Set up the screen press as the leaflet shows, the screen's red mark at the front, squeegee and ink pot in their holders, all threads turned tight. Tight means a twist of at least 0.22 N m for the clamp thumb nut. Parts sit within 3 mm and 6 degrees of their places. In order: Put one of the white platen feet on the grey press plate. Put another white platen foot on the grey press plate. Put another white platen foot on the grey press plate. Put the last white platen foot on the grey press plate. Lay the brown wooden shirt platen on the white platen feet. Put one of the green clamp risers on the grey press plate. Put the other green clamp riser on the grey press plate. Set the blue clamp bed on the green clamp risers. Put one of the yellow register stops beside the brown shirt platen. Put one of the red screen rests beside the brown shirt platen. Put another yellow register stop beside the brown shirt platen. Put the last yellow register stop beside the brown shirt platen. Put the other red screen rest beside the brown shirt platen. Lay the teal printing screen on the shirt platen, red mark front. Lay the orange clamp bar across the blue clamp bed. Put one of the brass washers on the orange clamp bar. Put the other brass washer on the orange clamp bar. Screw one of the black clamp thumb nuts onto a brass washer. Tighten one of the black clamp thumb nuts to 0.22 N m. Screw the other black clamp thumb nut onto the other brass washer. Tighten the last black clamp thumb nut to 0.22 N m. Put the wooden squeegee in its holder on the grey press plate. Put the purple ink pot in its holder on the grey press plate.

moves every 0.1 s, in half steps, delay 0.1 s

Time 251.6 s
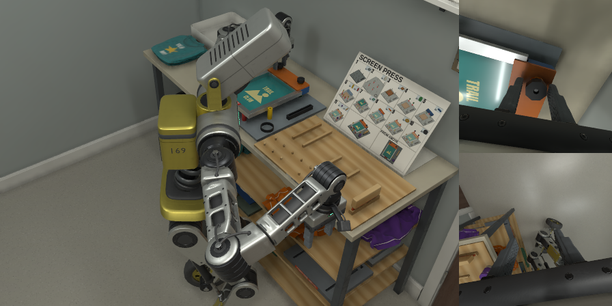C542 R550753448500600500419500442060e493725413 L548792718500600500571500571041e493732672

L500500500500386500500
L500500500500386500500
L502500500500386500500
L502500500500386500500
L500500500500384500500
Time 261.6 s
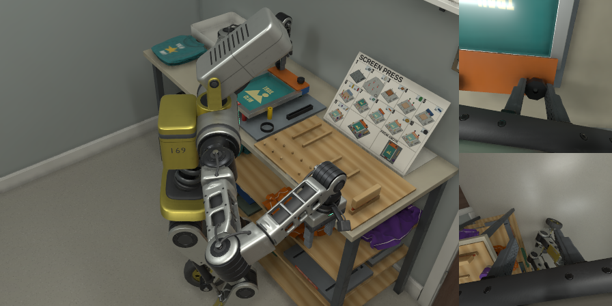C542 R550753448500600500419500442060e493725413 L549792718500600500463500593031e493733672

L498500498500562500500
L498500498500554500500
L498500498500554500500
L498500498500554500500
L498500498500552500500
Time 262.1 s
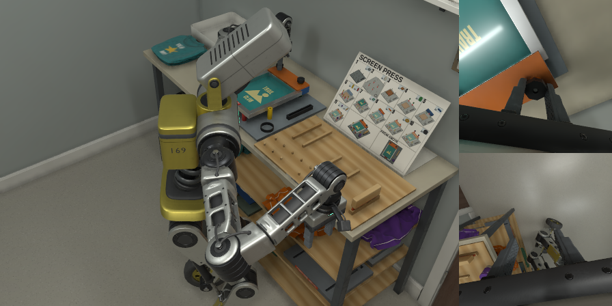C542 R550753448500600500419500442060e493725413 L549792718500600500515500599031e493733672

L498500498500552500500
L498500498500552500500
L498500498500552500500
L498500500500554500500
L498500500500554500500
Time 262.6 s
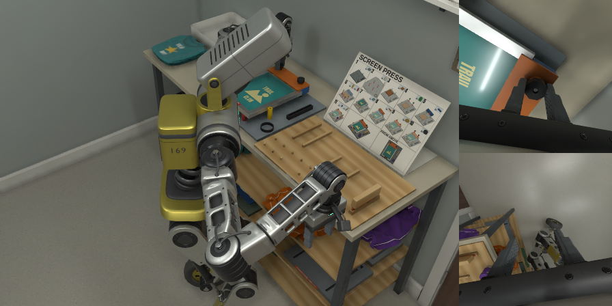C542 R550753448500600500419500442060e493725413 L549792718500600500563500578031e493733672

L498500500500554500500
L498500500500554500500
L498500500500552500500
L498500500500540500500
L500500500500484500500
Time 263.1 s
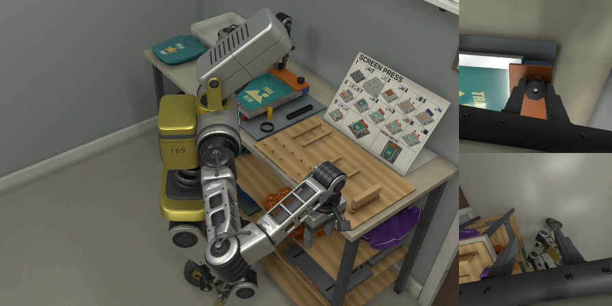C542 R550753448500600500419500442060e493725413 L549792718500600500591500541031e493733672

hold
hold
hold
hold
L500500500500518500500
L500500500500538500500
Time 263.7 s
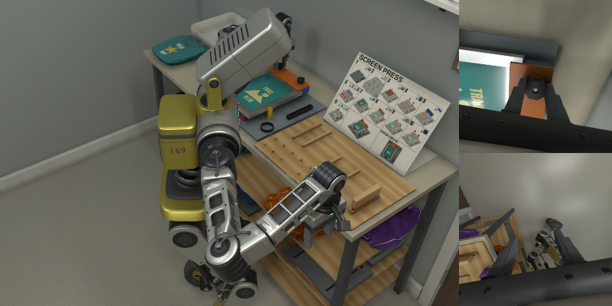C542 R550753448500600500419500442060e493725413 L549792718500600500587500550031e493734672

L500500500500546500500
L500500500500542500500
L500500500500528500500
hold
hold
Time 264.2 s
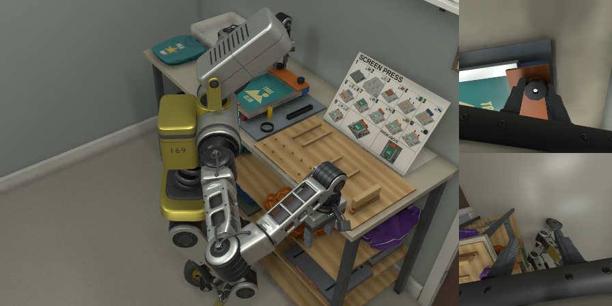C542 R550753448500600500419500442060e493725413 L549792718500600500598500522033e493734672

hold
hold
L500500498500504500510
hold
hold
hold
